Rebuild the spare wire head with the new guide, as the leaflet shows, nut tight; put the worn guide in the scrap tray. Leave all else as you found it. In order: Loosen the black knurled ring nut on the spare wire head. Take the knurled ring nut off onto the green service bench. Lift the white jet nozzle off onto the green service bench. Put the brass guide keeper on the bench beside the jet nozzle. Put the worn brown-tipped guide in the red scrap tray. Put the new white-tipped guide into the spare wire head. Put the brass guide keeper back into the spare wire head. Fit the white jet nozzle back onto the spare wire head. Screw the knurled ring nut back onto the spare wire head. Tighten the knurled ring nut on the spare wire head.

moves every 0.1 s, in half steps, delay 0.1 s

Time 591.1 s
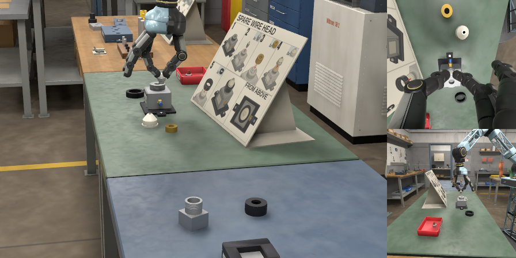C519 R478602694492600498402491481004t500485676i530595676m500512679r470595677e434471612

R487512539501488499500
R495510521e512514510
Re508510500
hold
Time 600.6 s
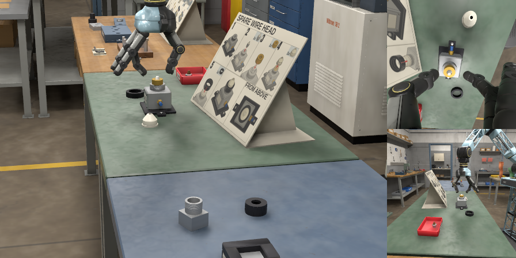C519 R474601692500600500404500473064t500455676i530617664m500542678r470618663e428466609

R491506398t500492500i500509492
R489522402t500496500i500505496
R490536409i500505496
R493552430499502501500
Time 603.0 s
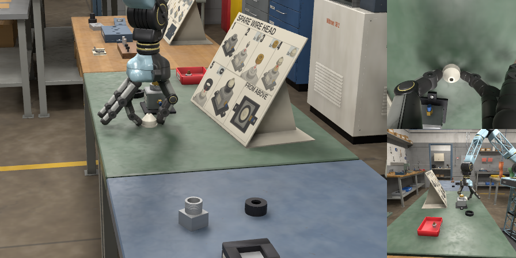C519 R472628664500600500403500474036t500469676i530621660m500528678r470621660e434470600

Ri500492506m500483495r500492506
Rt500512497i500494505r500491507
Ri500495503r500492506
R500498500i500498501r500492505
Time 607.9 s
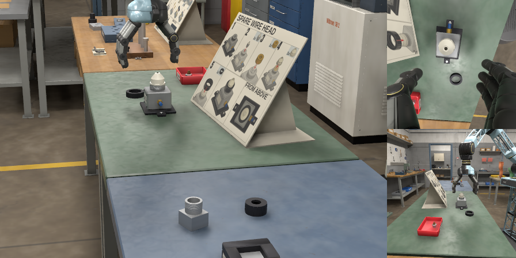C519 R465599721500600500403500474119t500425676i530568678m500567678r470569678e430471627

R458548573t500507500i500489500m500488500r500489500
R464564562t500508499i500495500m500495500r500490500
R477572540t500509499i500495500m500495500r500496500
R486570521t500509499i500496500r500496500
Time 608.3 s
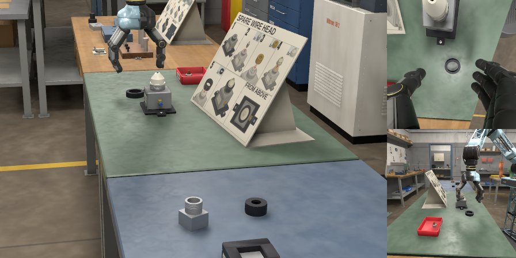C519 R457610734500600499403500474103t500432676i530559678m500558678r470558678e433479641

R495560507t500506500i500499500m500500499r500500499
R499544501t500501500i500498500m500497500r500496500
R500524500m500499500r500499500
Rt500503500
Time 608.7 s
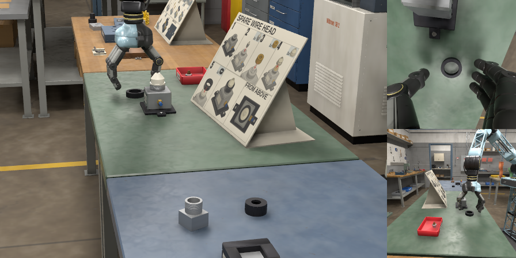C519 R456622736500600499403500474095t500438676i530557678m500556678r470555678e435484645

Rt500503500m500499500r500499500
Rt500508500i500497500m500497500r500497500
R500502500t500503500m500498500r500499500
R500510500t500506500i500494500m500495500r500496500
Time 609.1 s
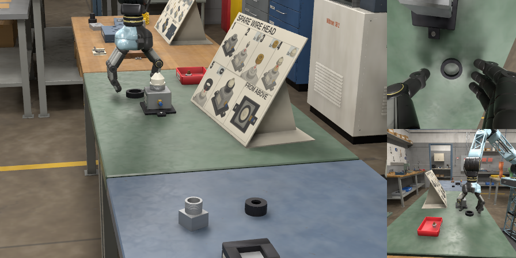C519 R456622735500600500403500474090t500441676i530555678m500554678r470554678e435484645

R501518499t500507500i500492500m500493500r500493500
R503520500t500510500i500490500m500490500r500490500
R503518500t500512500i500489500m500489500r500488500
R501514499t500512500i500488500m500488500r500488500
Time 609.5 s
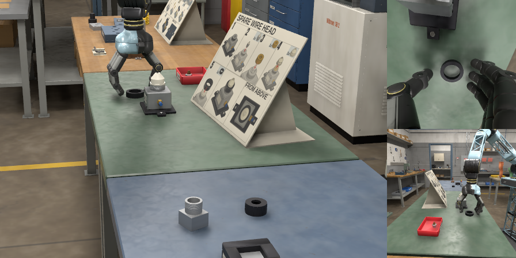C519 R457627735500600500403500474071t500450676i530545678m500545678r470545678e437487646

R501508499t500512500i500488500m500488500r500488500
R500504500t500512500i500488500m500488500r500488500
Rt500512500i500495500m500501500r500495500
Rt500500499i500495500r500495500
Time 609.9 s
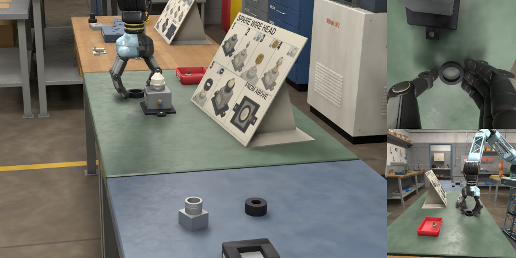C519 R457628735500600500403500474052t500461676i530533678m500535678r470533678e437487646

Rt500506498i500498499m500495499r500498499
Rt500515495i500492498m500484497r500492498
Rt500527491i500487496m500478495r500487496
Rt500529490i500486496m500478495r500486496
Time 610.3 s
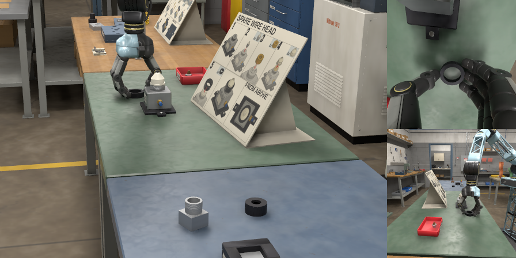C519 R457628735500600500403500474049t500466675i530525676m500538678r470525676e437487646

R501496499t500529490i500488497m500474494r500489497
R500488500m500472493
R500470500
R500450497i500488496r500493498
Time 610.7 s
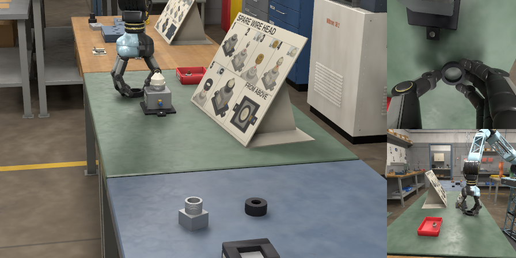C519 R457625735500600500403500474048t500467674i530524677m500539679r470521676e436486645

R503428492500496500500
R509414483500492500500
R517412471500484500500
R525422456500476500500
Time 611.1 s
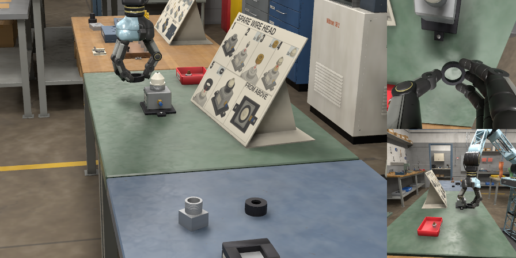C519 R458610733501600500405501470048t500467674i530524676m500539679r470521676e432477637

R534440439499468501500
R540458428499462501500
R546476423500460500500e516494423
R545488421500460500500
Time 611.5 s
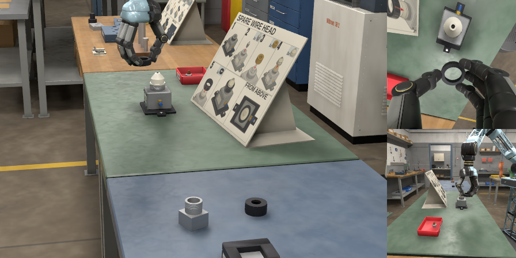C519 R467598717501600500418501443048t500467674i530524676m500539679r470521676e433472621

R542498430499464501500
R534502442499470501500
R523508460499478501500
R515512472500486500500
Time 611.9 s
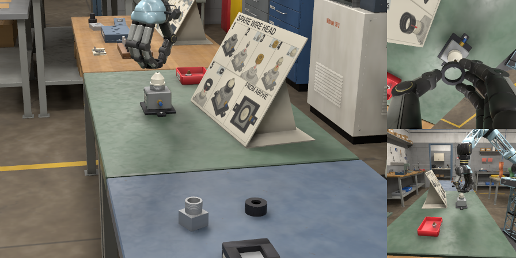C519 R474598705500600500432500426048t500467674i530524676m500539679r470521676e436473610

R506508486500492500500
R502502496
hold
hold
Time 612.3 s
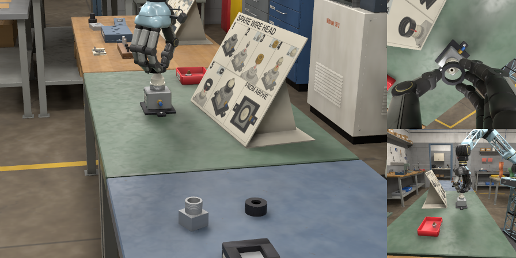C519 R476599702500600500436500423048t500467674i530524676m500539679r470521676e437474608

R501508501
R504518502
R504522502
R501522501
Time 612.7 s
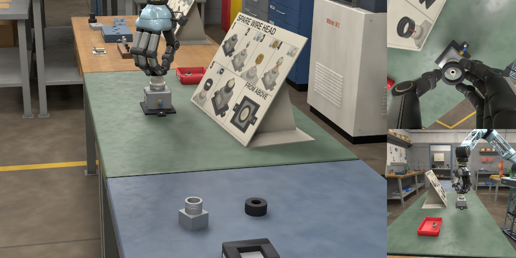C519 R476603703500600500436500423048t500467674i530524676m500539679r470521676e439476609

R499522499
R499524499
R500522500
R500518500
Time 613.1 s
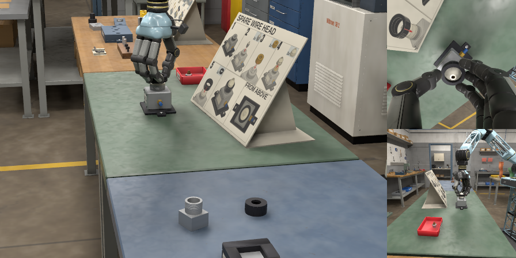C519 R476608703500600500436500423048t500467674i530524676m500539679r470521676e440478611

R500510500
Rt500526491m500470492
hold
hold
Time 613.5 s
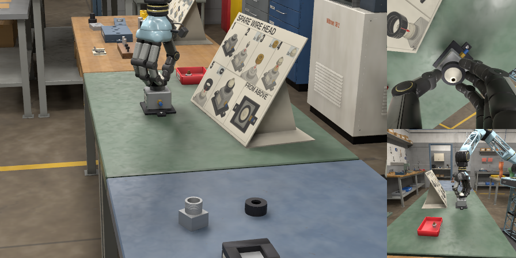C519 R476609703499600500436499423049t500467675i530524676m500539679r470521676e441479611

R501500499501512499500
R501500499501526499500
R501500499501542499500
R501500499501560499500
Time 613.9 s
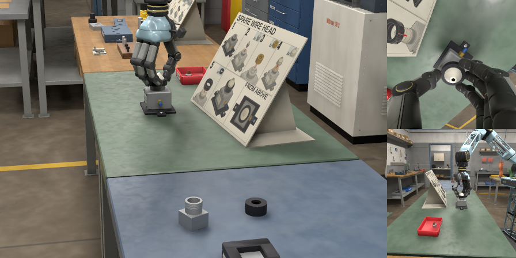C519 R476609702499600500423499436049t500467675i530524676m500539678r470521676e439477613

R501500499501578499500
R501500499501590499500
R500500497501594499500
R500500497500594497500
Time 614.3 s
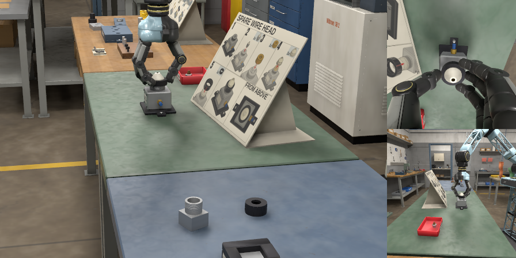C519 R476609702500600500400500496048t500467675i530524676m500538678r470521676e433472619

R500500497499594499500
R500500497500594500500
R500500497501594499500
R497500497500596497500
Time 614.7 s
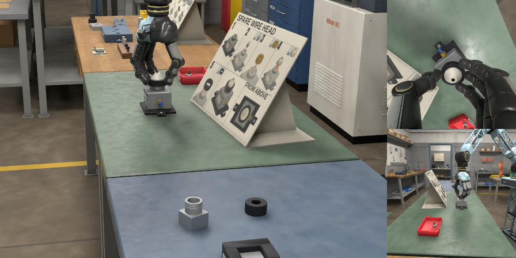C519 R476610701500600501423499563048t500467675i530524676m500538678r470521676e426467626

R497500497499596499500
R499500499500594500500
R499500499500594500500
R499500499500594500500
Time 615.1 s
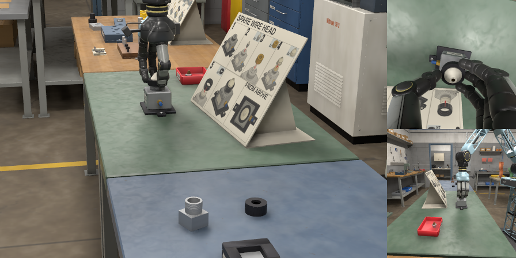C519 R476610701500600501485499599048t500467675i530523676m500538678r470521676e420464633

R497500500500594500500
R497500500500594500500
R497500500500594500500
R499500501499596501500
